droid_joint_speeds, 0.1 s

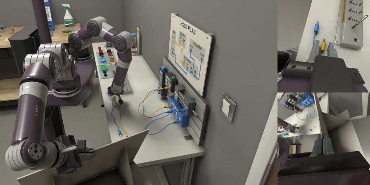R joints 84 50 18 50 -146 -101 -103, 224 -588 309, 49 61 -62, 36 -79 -49, 7. L joints -27 56 43 99 115 -37 22, 232 237 32, -18 71 -69, 97 24 0, 27. Torso joints 819. Base. Camera 367 -1121 847, 2 86 -51, 100 -2 0

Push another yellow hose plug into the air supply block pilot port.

[0.00, 0.00, 0.00, 0.00, 0.00, 0.00, 0.00, 1.00, 0.02, 0.07, 0.01, -0.07, -0.04, 0.00, 0.02, 0.72, -0.001, 0.000, 0.000, 0.00]
